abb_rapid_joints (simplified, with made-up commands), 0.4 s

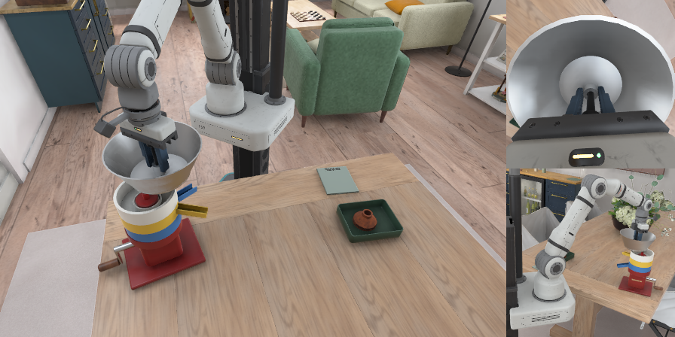R joints -17 26 86 0 68 17, 599 163 304, -1 0 -100, 0 -100 0, 27. Torso joints 485. Base. Camera 972 600 756, -67 -35 -66, -47 88 0
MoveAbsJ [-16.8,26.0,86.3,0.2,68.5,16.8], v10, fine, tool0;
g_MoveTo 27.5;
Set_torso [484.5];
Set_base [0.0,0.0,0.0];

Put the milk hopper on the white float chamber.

MoveAbsJ [-13.9,31.2,78.9,0.0,70.3,14.0], v150, fine, tool0;
g_MoveTo 19.5;
Set_base [0.1,0.0,0.0];
